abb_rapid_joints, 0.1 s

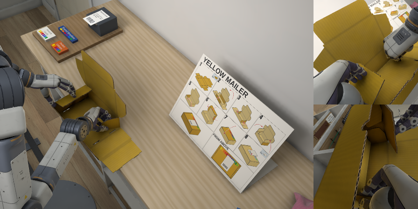R joints -22 22 -33 115 0 -34 -42, 353 -81 886, 57 -18 -80, 32 95 2, 0, tips 13 34 123, 21 46 124, 3 46 125, -12 47 121, -27 48 108. L joints -38 32 -32 131 -23 -31 43, 268 85 951, 23 -26 -94, -90 30 -31, 72, tips 16 -7 127, 21 -96 126, 4 -94 126, -13 -92 123, -29 -93 107. Torso joints 899. Base. Camera 73 -798 1907, 38 51 -77, 80 -60 0
T_ROB_R: MoveAbsJ [-21.6,22.1,-32.6,115.2,-0.5,-34.2,-42.1], vmax, fine, tool0;
T_ROB_R: g_MoveTo 0.0;
T_ROB_R: Set_thumb [13.1,34.4,123.3];
T_ROB_R: Set_index [20.8,45.9,124.2];
T_ROB_R: Set_middle [2.9,45.9,125.1];
T_ROB_R: Set_ring [-11.7,46.5,121.2];
T_ROB_R: Set_little [-26.7,47.5,108.4];
T_ROB_L: MoveAbsJ [-37.6,32.3,-31.6,131.2,-23.0,-31.2,42.6], vmax, fine, tool0;
T_ROB_L: g_MoveTo 72.4;
T_ROB_L: Set_thumb [16.5,-7.2,126.7];
T_ROB_L: Set_index [20.9,-95.6,126.1];
T_ROB_L: Set_middle [3.6,-93.6,126.4];
T_ROB_L: Set_ring [-12.6,-92.5,123.1];
T_ROB_L: Set_little [-29.0,-93.4,107.3];
Set_torso [899.0];
Set_base [0.0,0.0,0.0];

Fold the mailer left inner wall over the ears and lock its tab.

T_ROB_R: MoveAbsJ [-21.5,22.2,-32.5,114.7,-0.2,-34.1,-42.1], vmax, fine, tool0;
T_ROB_R: Set_thumb [17.3,71.4,104.3];
T_ROB_R: Set_index [17.7,23.4,111.3];
T_ROB_R: Set_middle [5.9,34.5,118.3];
T_ROB_R: Set_ring [-11.1,43.4,119.6];
T_ROB_R: Set_little [-27.1,47.4,109.1];
T_ROB_L: MoveAbsJ [-37.7,33.5,-31.5,132.5,-18.6,-33.8,44.1], vmax, fine, tool0;
T_ROB_L: g_MoveTo 96.0;
T_ROB_L: Set_thumb [14.9,15.5,121.6];
T_ROB_L: Set_index [21.0,-106.1,124.1];
T_ROB_L: Set_middle [3.7,-99.5,125.5];
T_ROB_L: Set_ring [-12.6,-100.3,122.2];
T_ROB_L: Set_little [-28.2,-97.7,105.8];
Set_base [0.0,0.1,0.0];
